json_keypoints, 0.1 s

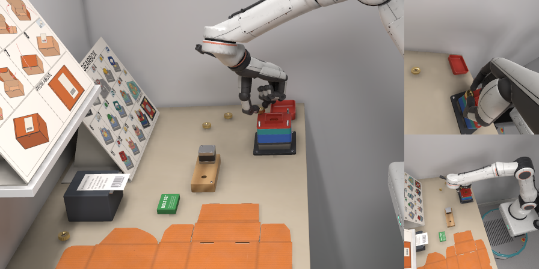R 506 -281 886, -2 -4 -100, -73 -68 4, 6, tips 23 45 155, 26 84 156, 9 62 96, -14 59 86, -31 57 78. Base. Camera 423 1433 1677, 13 -89 -44, -99 -11 -9
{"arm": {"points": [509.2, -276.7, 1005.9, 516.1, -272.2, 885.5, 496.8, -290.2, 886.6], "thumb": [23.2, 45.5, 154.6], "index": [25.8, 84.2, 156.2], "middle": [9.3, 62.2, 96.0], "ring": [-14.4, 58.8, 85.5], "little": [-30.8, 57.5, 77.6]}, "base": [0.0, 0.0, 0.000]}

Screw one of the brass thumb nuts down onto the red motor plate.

{"arm": {"points": [512.9, -279.3, 1003.1, 517.4, -278.4, 882.7, 498.1, -283.6, 883.6], "thumb": [25.2, 52.7, 152.0], "index": [26.2, 77.7, 153.2], "middle": [9.3, 63.2, 93.0], "ring": [-14.4, 59.8, 82.6], "little": [-29.8, 58.5, 75.6]}, "base": [0.1, 0.0, 0.000]}
